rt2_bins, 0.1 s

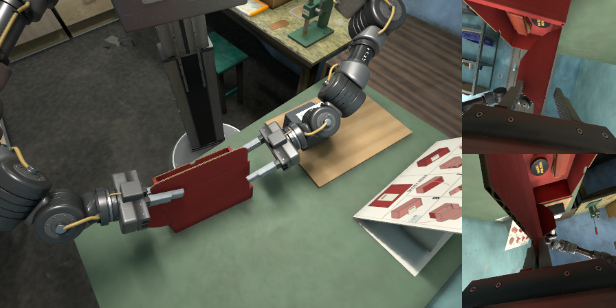R 573 -162 233, -9 90 -42, -100 -9 0, 3. L 545 5 190, 8 -96 -26, 100 9 0, 61. Base. Camera 832 -104 727, -52 14 -84, 34 94 -5

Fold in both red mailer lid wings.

0 128 128 128 128 128 128 252 129 124 128 128 128 128 161 128 128 128
